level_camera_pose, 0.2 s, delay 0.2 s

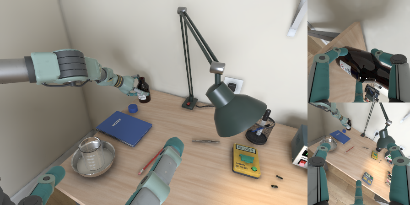R -35 192 100, 19 44 88, 96 11 -26, 142, tips 0 -82 147, 71 41 147, -71 41 147. L -66 486 841, 66 58 48, 12 -71 70, 71, tips 0 42 146, 36 -17 146, -43 -24 146. Camera 551, 0 56 83, 100 0 0
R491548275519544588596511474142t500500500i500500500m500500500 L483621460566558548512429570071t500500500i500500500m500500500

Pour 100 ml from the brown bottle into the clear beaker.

L481610455568558545515429569053t500480494i477502494m529519491
